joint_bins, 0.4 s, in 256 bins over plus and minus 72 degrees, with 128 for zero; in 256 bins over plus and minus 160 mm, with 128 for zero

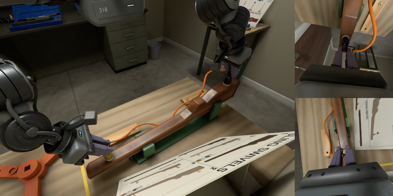R joints 99 47 -125 77 -42 37 -138, 570 -278 146, 1 53 -85, 100 -2 0, 15. L joints 116 2 -146 78 -72 25 -118, 570 245 224, 0 49 -87, -100 1 0, 15. Torso joints 590. Camera 813 -254 528, -65 33 -68, 50 87 -5

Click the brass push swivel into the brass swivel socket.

126 128 128 127 129 128 128 0 127 128 128 127 129 127 128 0 128
